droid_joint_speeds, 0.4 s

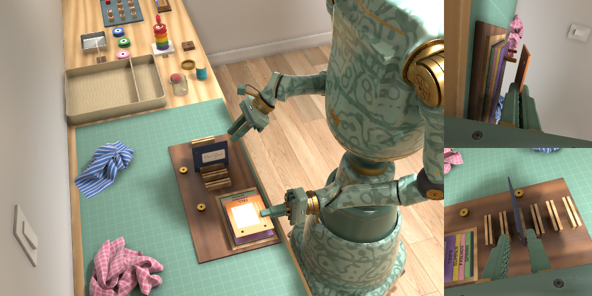R joints -7 -2 -23 122 2 -83 44, 416 -123 137, 71 0 -71, 0 -100 0, 24. L joints -10 10 -35 80 -108 -51 53, 401 135 51, 100 1 0, 0 0 100, 2. Torso joints 413. Base. Camera 678 912 1125, -15 -70 -70, -96 26 -5

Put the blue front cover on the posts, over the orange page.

[0.15, 0.03, 0.04, -0.29, 0.00, 0.19, 0.00, 0.78, -0.12, -0.02, 0.14, 0.28, 0.25, 0.42, -0.57, 1.00, 0.000, 0.000, 0.000, 0.000]
